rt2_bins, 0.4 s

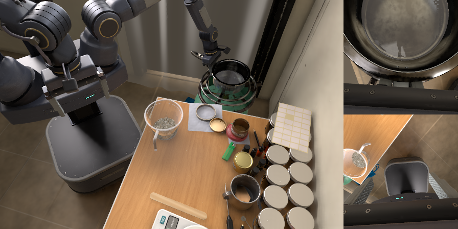R 386 38 898, 0 0 -100, 0 -100 0, 110. L 116 694 463, 21 11 -97, 43 -90 -1, 24. Camera 858 51 1387, -53 27 -80, 49 87 -3

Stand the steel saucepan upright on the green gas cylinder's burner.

0 128 128 128 128 128 128 0 128 129 128 128 128 128 126
